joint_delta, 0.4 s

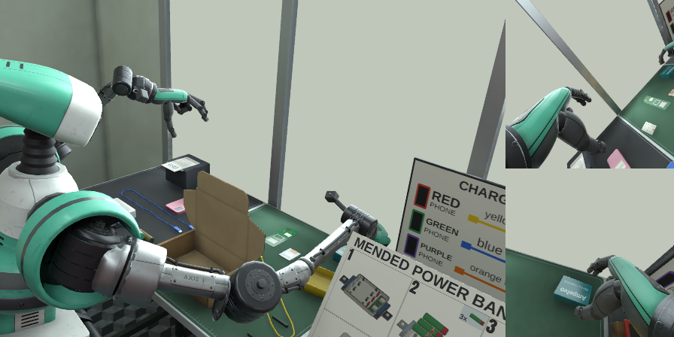R joints 72 32 -42 52 63 -52 12, 750 -268 62, 14 34 -93, 99 -4 13, 72, tips 15 3 124, 23 90 126, 6 90 125, -10 40 66, -21 39 60. L joints 64 56 -21 123 58 -81 31, 528 211 306, 40 -11 -91, -88 23 -42, 86, tips 15 3 124, 23 -97 126, 6 -97 125, -10 -40 66, -21 -39 60. Torso joints 222. Base. Camera -177 -893 751, 60 69 -40, 77 -64 5

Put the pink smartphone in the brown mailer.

R478462492468480546501501t500500500i500500500m500500500r500500500l500500500 L500500500501500499502500t500500500i500500500m500499500r500500500l501500500
